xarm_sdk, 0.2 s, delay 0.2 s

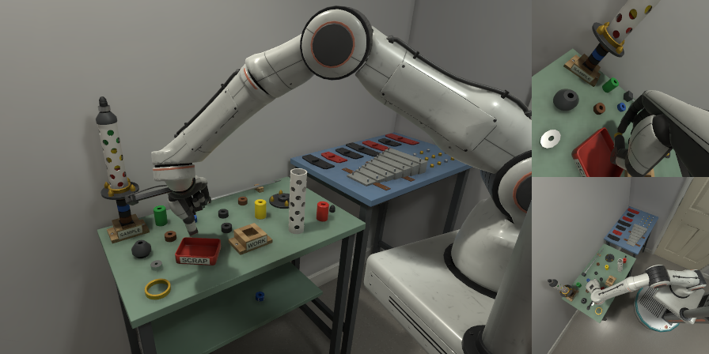R 613 432 787, 0 -22 -98, 100 -6 1, 0, tips 24 52 155, 26 79 157, 9 63 92, -14 60 81, -30 58 74. Base. Camera -230 553 1330, 84 -34 -42, -38 -93 0
arm.set_servo_cartesian([613.2, 432.5, 786.6, 179.3, 12.8, 86.2])
arm.set_gripper_position(0)
arm.move_thumb(24.5, 52.0, 154.9)
arm.move_index(26.2, 79.3, 157.4)
arm.move_middle(9.4, 63.0, 91.8)
arm.move_ring(-14.0, 60.0, 81.5)
arm.move_little(-30.5, 58.4, 74.3)
base.move(0.0, 0.0, 0.0)

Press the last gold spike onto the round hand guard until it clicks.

arm.set_servo_cartesian([646.1, 319.4, 806.3, 179.3, 12.9, 82.7])
arm.set_gripper_position(3)
arm.move_thumb(26.2, 62.7, 149.6)
arm.move_index(27.9, 69.2, 152.0)
arm.move_middle(9.4, 63.9, 89.7)
arm.move_ring(-14.3, 60.8, 79.9)
arm.move_little(-31.0, 59.3, 72.4)
base.move(-0.1, 0.1, 0.0)
